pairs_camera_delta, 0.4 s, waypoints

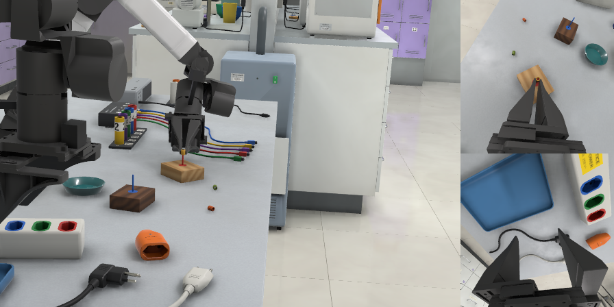R -267 64 926, -6 97 25, 19 -24 95, 75. L -91 -10 1494, -4 82 -57, -100 -5 -1, 7. Camera 417, 5 -97 -25

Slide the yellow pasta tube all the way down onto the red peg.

L: position x=-1 y=+8 z=+2 rotation rx=-0.4 ry=+0.1 rz=+0.2 grip=-4
